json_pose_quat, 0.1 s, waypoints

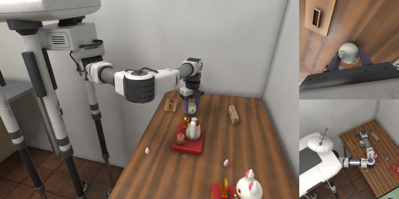R 683 97 34, 1 -1 -100, 77 63 0, 53. Base. Camera 677 -744 531, -21 86 -47, 98 21 -4
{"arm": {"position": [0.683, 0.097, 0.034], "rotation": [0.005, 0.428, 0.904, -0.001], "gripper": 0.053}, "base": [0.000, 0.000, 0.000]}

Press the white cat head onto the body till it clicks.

{"arm": {"position": [0.686, 0.040, 0.115], "rotation": [0.003, 0.620, 0.785, 0.004], "gripper": 0.040}}
